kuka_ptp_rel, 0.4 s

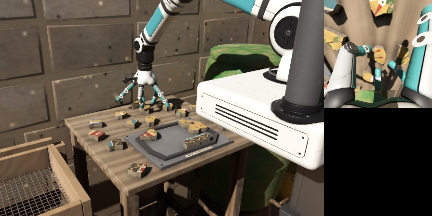R joints -1 63 69 0 47 53, 719 8 45, 0 0 -100, 61 -79 0, 59, tips 0 -38 147, 113 -37 129, 22 30 147, -22 31 147, -113 -36 129. Torso joints 790. Base. Camera -282 618 488, 76 -53 -37, -57 -82 1

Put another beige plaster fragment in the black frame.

PTP_REL {A1 -0.03, A2 2.07, A3 -1.15, A4 -0.08, A5 -0.84, A6 0.60}
GRIP(59.3)
